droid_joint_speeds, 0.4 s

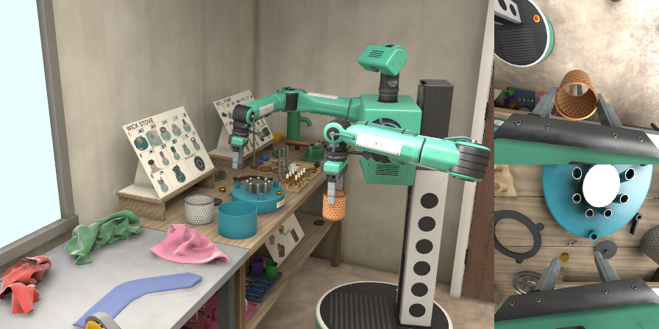R joints 95 12 -92 83 -92 88 -105, 636 22 934, 12 -2 -99, 8 100 -1, 62. L joints 78 121 -63 138 107 -97 4, 238 504 994, -1 0 -100, 26 97 0, 68. Torso joints 546. Base. Camera 256 2037 1570, 16 -94 -30, -99 -17 0

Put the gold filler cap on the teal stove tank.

[-0.24, 0.11, -0.19, -0.13, -0.37, -0.36, -0.02, 0.65, 0.00, 0.00, 0.00, 0.00, 0.00, 0.00, 0.00, 0.47, 0.000, 0.000, 0.000, 0.000]
